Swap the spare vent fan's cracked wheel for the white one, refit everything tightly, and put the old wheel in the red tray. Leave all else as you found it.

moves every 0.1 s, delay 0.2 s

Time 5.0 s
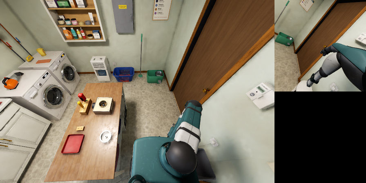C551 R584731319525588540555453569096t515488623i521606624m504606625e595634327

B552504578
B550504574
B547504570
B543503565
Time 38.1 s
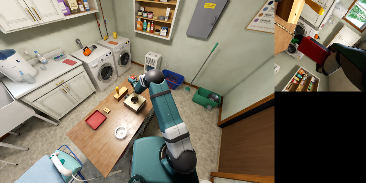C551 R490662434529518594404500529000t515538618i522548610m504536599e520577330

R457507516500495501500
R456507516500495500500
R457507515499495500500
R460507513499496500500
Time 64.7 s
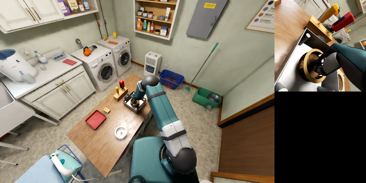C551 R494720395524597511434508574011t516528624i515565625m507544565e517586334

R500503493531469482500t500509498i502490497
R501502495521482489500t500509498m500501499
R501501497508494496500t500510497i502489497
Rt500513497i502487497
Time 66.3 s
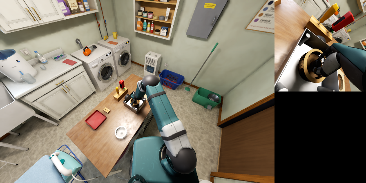C551 R494719395507600494461508592019t516523624i516571625m507544566e520586335

R507501498499543530500m500499505
R506502497504541532500m500499504
R505504496509537535500m500500502
R505504495513531535500
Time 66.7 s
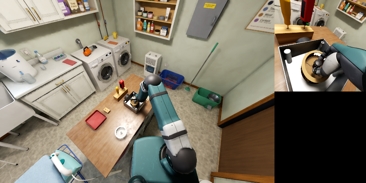C551 R495720394459591502522508597020t516522624i515572625m506543573e522588336

R504503496509518523500m500500501
R502501498504506509500
hold
R500500500500500500500
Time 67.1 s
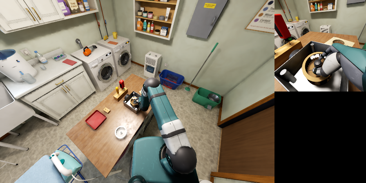C551 R495720394435571528547509588020t516522624i515572625m506543574e522595338

hold
hold
R500500501500499499500t499504501i500495500
R500499501499498498500
R500499501498498497500t500504500i500495500
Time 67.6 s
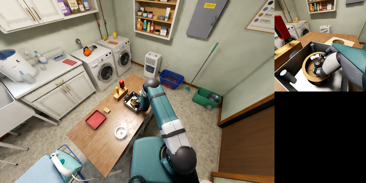C551 R495720394436571528547508588019t515523624i515571625m506543574e522596338

R500500500498498497500t500503499i500496499
R500500500499498497500t501510497i501489497m500500498
R500499501498496495500t502518495i503482495m500500497
R498498502493486482500t502522493i504477492m500500497
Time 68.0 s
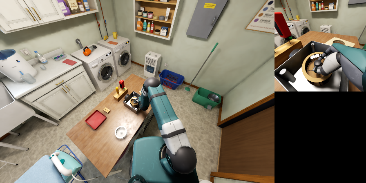C551 R495720394438575524545508589012t515527624i515567625m506543574e522594338

R496496504490473470500t502522493m500500497
R494496504492464467500m500500497
R494497503496460468500i502479493m500500497
R494498502500458470500t502520494i502480493m500500497
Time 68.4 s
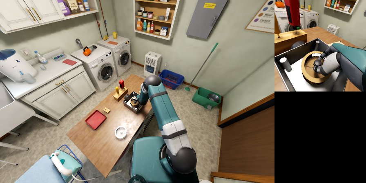C551 R495720395466594498514507599011t515529624i516565625m506543570e522587336

R494498500504457473500t502518494i502482494m500500497
R495499498509456475500t501516495i502485495m500500497
R495500496513456476500t500513496i502487496m500500497
R496500494518458477500t499512497i502489497
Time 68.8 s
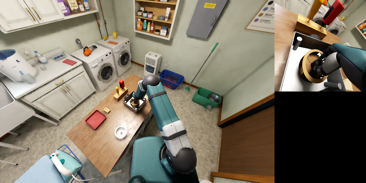C551 R494719395512599497453508588011t516528624i515565625m507543566e519586334

R498501493523460478500t500511497m500501498
R499503493528463479500i502489497
R500504493531469481500t500512497i502488497m500501499
R500502495521482489500t500513497i502487497
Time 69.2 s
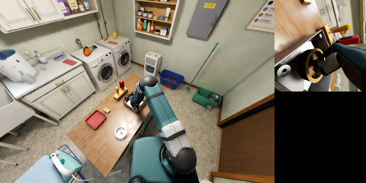C551 R494720394532584544413508548012t516528624i515566625m507544563e515588333

Rt500514496i502486496
R501500499501499499500
Rt500512497i502489497
Rt499510497i501490497
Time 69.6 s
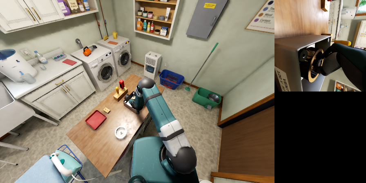C551 R494720394531571564407509535012t516527624i516565625m507545563e514591334

Rt500507498i501493498
R500500500499501501500t500503499i500497499
R500499501495504502500t500499500i500501500
R501498504483515509500t500497500i500503500
R501497506472528516500t500496500i500504500
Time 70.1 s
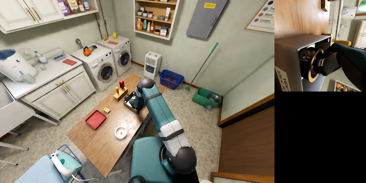C551 R494720394531572562407508536013t516527624i515566625m507545563e514591334

R501496507471536520500
R502496507475540522500
R503497505480543523500i500501500m500499505
R504499503485544524500i500501500m500499506
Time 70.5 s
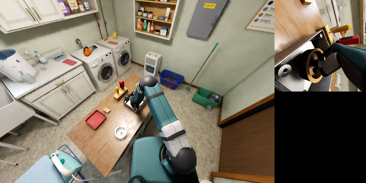C551 R494719395526595517429507570019t516523624i515570625m507545563e518586334

R506500502490545526500t500499500i500501500m500500507
R506500500495545527500m500500506
R506501499499543529500m500500505
R506503497504541532500m500500502
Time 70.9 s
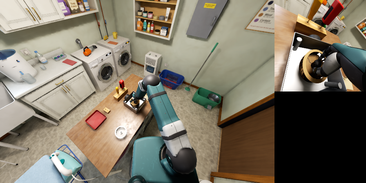C551 R494719395489599490485508599020t515522624i515571625m507544570e521586335

R506504495510537535500m500500502
R506504495513531535500
R504503496509518523500
R502501499504506509500
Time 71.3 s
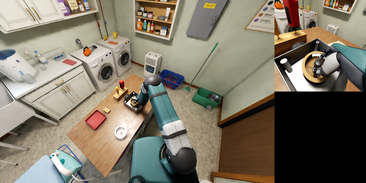C551 R495720394444581517539507592020t515522624i515572625m507543573e522593338

hold
hold
R500500500499499499500t500504500i500496500
R500499500499498497500
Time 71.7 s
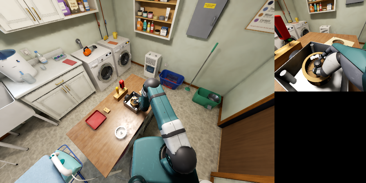C551 R495720394435571528547509588020t515522624i515572625m507543574e522596339

R499499501499498497500i500496500
R500500501498498497500t500503500i500497500
R500499500498498497500
R499499500498496495500t500510498i501489497m500500498
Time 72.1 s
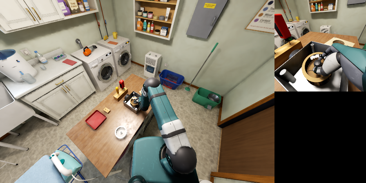C551 R495720394437573526546508589015t516526624i515568625m507543574e522594338

R497498503494485482500t501518495i503481494m500500497
R496497505490473470500t501520493i503478492m500500497
R495497504491465467500t501521493i503479493m500500497
R494497503495460468500m500500497
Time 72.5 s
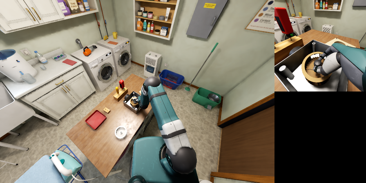C551 R495720395450586511532507594011t516528624i516565625m507543572e522589337

R494497501500457470500m500500497
R494498499505456473500m500500497
R495499498509456475500t501519494i503481494m500500497
R495500496513457476500t501517495i503482494m500500497
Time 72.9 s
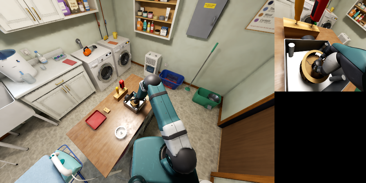C551 R495719395497600491475508597011t516528624i515565625m507544568e520586335

R496501495518458478500t501515496i503484495m500500497
R498501494522460478500t501514496i503485496
R499503493528463479500t500513496i502486496m500501498
R500504492531469482500i502487496
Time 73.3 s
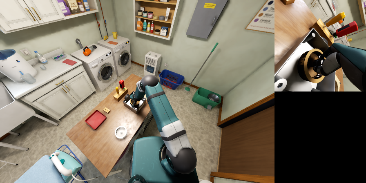C551 R494719395528593523424507564011t516528624i515565625m507544564e516586333

R501502494521482489500t500513497
hold
R501500499501499499500t501515496i502485496
hold
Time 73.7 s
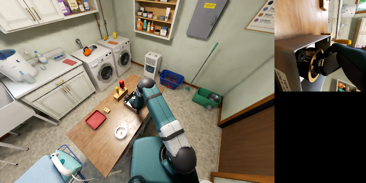C551 R494719394531571563407509535012t516528624i516565625m507545563e514591334

hold
R500500500498501501500t501511497i502489497
R501499501495504502500t500504499i501496499
R501498504483515509500t500499500i500501500
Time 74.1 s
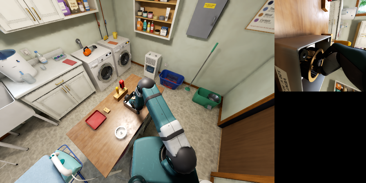C551 R494720394531571563407509535012t516528624i515565625m507545563e514591334

R501497506472528516500t500497500i500503500
R502496507471536520500t501496500i500504500
R503497507475540522500
R503498505481543523500i500502500
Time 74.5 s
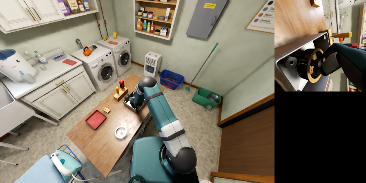C551 R494719394530590530419507559016t515525624i515568625m507545563e517586334

R504498503485544524500
R506499502490545525500t500499500m500499505
R506501501495545527500i500501500m500498507
R506502499499543530500t499499500m499498507
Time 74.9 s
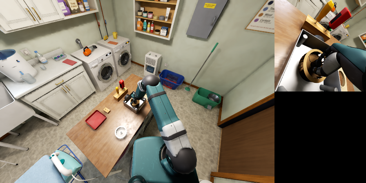C551 R494719394507600494461508592019t516523624i515571625m507545563e520586334

R506502497504541532500m499500506
R506504495509537535500
R506504495513531535500
R504503496509518523500m500501502
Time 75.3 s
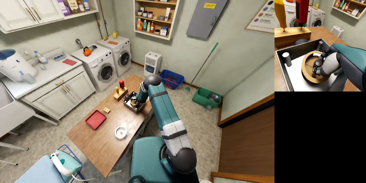C551 R495719395454588507528508596020t515522624i515572625m506543572e522590337

R501501498504506509500
R500500500
hold
hold
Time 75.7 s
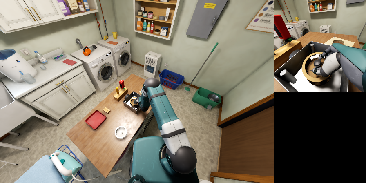C551 R495720394435571528547509588020t515522624i515572625m506544574e522595338

hold
R500500500499499499500t500504500i500495500
R500499501498498497500
R500499501498498497500
R500500500499498498500t500499500i500499500
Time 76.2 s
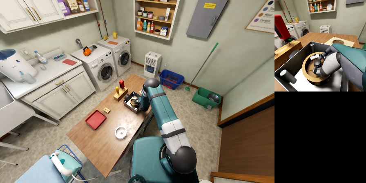C551 R495720394436572527547509588018t515524624i515570625m506544574e522595338

R500500500499498497500t501506499i501493498m500500499
R500499501498496495500t501514497i502485496m500500497
R497498503494486482500t502522493i503477492
R495496504490473470500i503479493m500500497
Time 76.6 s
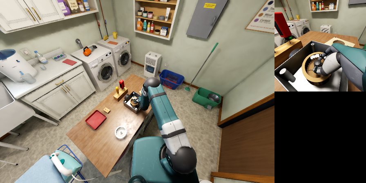C551 R495720394439575523544508589013t515527624i516566625m506544573e522593338

R494496504491465466500t502521493i503479493m500500497
R494497503495460468500m500500497
R494498501500458471500m500500497
R494499500505457473500t502520494i502480493m500500497
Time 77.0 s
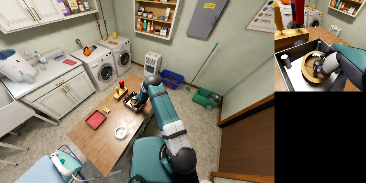C551 R495719395473596494506508600011t515528624i516565625m506544569e521586335

R495499498509456475500t502518495i502481494m500500497
R495500496513456476500t502516495i502483495m500500497
R496501495518457477500t500514496i502485496m500500497
R498502493522460478500t500512497i502488497m500501498
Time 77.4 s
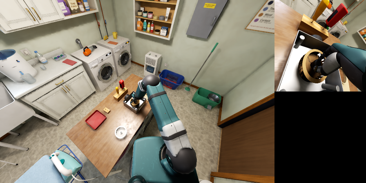C551 R494719395516599501446508584011t516528624i515565625m506544566e518586334

R499503493528463479500t500510498i502490497m500501498
R500504493531469482500t500508498i502491497
R501502495521482489500t500507498i501492498
Rt500508498i501493498
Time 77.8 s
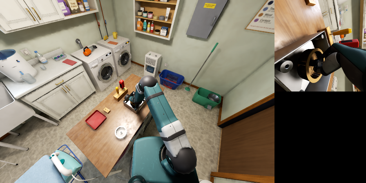C551 R494719394532580551410508543013t516527624i516565625m506545563e514590334

R501500499501499499500t500512497i502488497
Rt500517495i502484495
Rt500517495i502482495
Rt500513496i502487496
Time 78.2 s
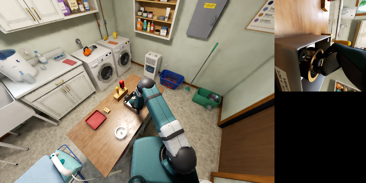C551 R494719394531571564407509535012t516528624i515566625m506545562e514591334

R500499500499501501500t500504499i501496499
R500499501495504502500t500499500i501501500
R501498504483514509500t500497500i500504500
R501497506472527516500t500496500i500504500
R501496507471536520500
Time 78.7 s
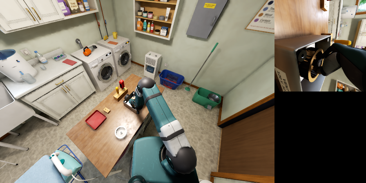C551 R494720394531576557408508539014t515527624i515567625m506545562e515589334

R502496507475541522500m500499503
R503498505480543523500t500498500i500501500m500499506
R504499503486544524500i500501500
R506500502491545526500m500500506
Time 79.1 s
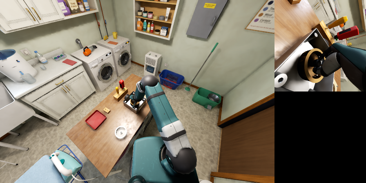C551 R494719395520598505440508580019t515523624i515570625m506544564e519586334

R506500500494545527500m500500506
R506501498499543530500m500500505
R506502497504541532500m500500502
R506504496509537535500m500500502
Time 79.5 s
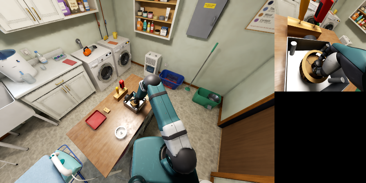C551 R494719395477597492500508600020t515522624i515571625m506543572e522587335

R506504495513531536500
R504503496509518523500
hold
R501500500501501501500
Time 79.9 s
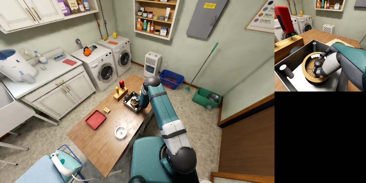C551 R495719394439576522543508590020t515522624i515571625m506543574e522593338

hold
R500500500t500504500i500496500
R499500500500499499500
R499500501499498498500i500496500
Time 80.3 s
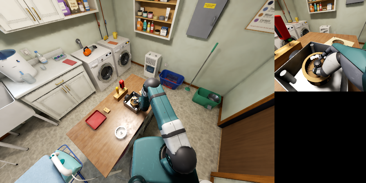C551 R495719394435571528547509588020t515522624i515571625m506543574e522595338

R500499501498498497500t500503500i500497500
R500499500498498497500t500503499i500496499m500500499
R500499500499498497500t500511498i501488497m500500497
R499499501498496495500t502519494i503480493
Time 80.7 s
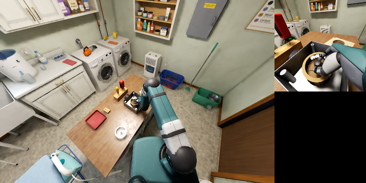C551 R495719394437574525546509589014t516526624i515568625m506543574e522594338

R498498503494486482500t501520494i503479493m500500497
R496497504490473470500t501521493i503479493m500500497
R495497504491464466500m500500497
R494497503495460468500m500500497
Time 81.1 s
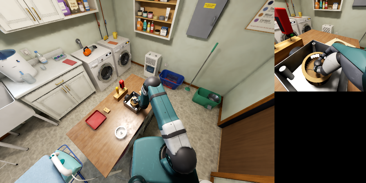C551 R495720395450586511532507594011t516528624i515565624m506543571e522589336

R494498501501458471500m500500497
R495499499505457473500
R495499498509456475500t501519494i503481494m500500497
R496500496513457476500t501517495i503482494m500500497
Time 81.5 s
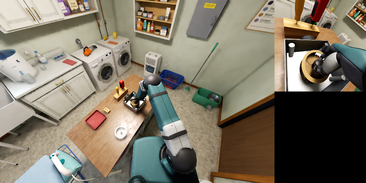C551 R495719395496600491475507597011t516529624i515565625m507544567e520586335

R497501495518458477500t501516496i503483495
R498502494522460478500t500515496i503484495m500501498
R499503493528463479500t500514496i503485496
R500504492531469481500t500513496i502486496m500501499
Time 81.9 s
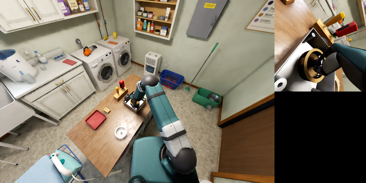C551 R494719395529593523424507564011t516528624i515566625m507544564e516586333

R501502495521482489500i502487496
R501501498t500512497
R501500499501499499500
Rt500514496i502485496
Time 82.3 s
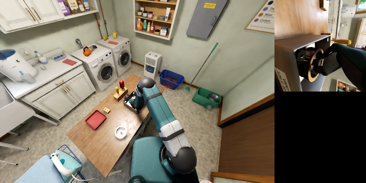C551 R494719394531571564407509535012t516528624i516566625m507545563e514591334

Rt500515496
Rt500511497i501488497
R501500500499501501500t500504499i501496499
R500500501495504502500t500499500i500501500
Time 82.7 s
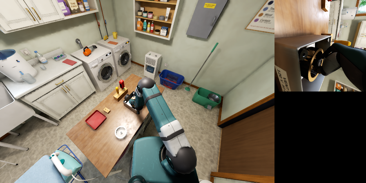C551 R494719394531571564407509535012t516528624i515566625m507545563e514591334

R501498504483515509500t500497500i500503500
R501497506472528516500t500496500i500504500
R501496507470536520500
R502496507475540522500
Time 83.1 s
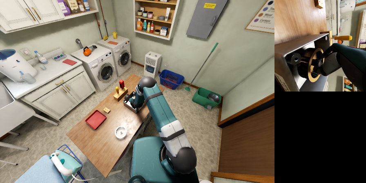C551 R494720394531587538416507553016t515525624i515569625m507545563e516587334

R503498505481543523500t500498500m500499504
R504499504485545524500m500499506
R506500502490545525500i500501500m500500507
R506500500495545527500m500500506
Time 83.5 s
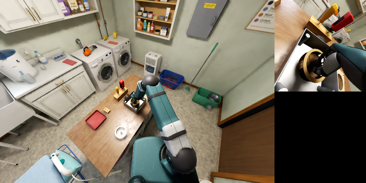C551 R494719395507600494461508592019t515523624i515571625m507544566e520586335

R506501498500543530500m500500505
R506502497504541532500m500500504
R506504496509537535500
R506504495513531535500
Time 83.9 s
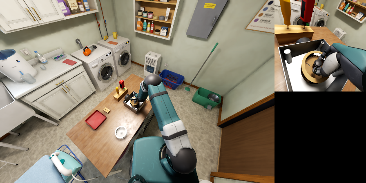C551 R495719395459591502522508597020t515522624i515572625m507544573e522588336

R504503496509518523500
R501501498503506509500
R500500500501501502500
hold
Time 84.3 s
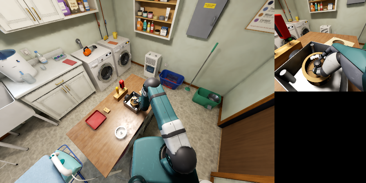C551 R495719394435571528547509588020t515522624i515572625m507544574e522595338

R501500500
hold
Rt500504500i500496500
R500500501499499498500
R500499501499498497500i500496500
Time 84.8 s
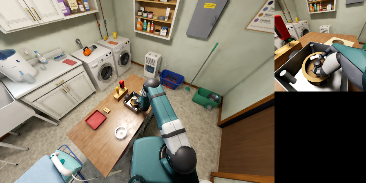C551 R496720394435571528547509588019t515523624i515571625m507544574e522595338

R500499501499498497500t500499500i499500500
R500499500498498497500t500505499i500495499m500500499
R500500500498498497500t501514497i502486497m500500497
R498499502496491489500t502522494i504479493
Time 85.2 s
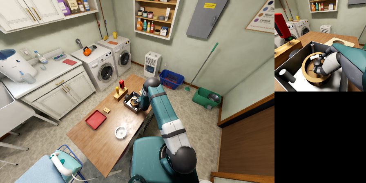C551 R496719394438574525545508589015t515526624i515568625m507544574e523594338

R496497504491479476500i503479493m500500497
R494496505490468468500t502522493i503479492m500500497
R494497504493462467500m500500497
R494498502498458469500t502521493i503480493m500500497
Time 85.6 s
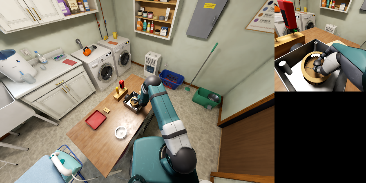C551 R495719395461592501521507598011t516528624i516565625m507544570e522588336

R493498501503456471500m500500497
R494499499507456474500t502520494i502481494m500500497
R495500497511456475500t502519494i502482494m500500497
R496501495515457477500t501517495i502484495m500500497
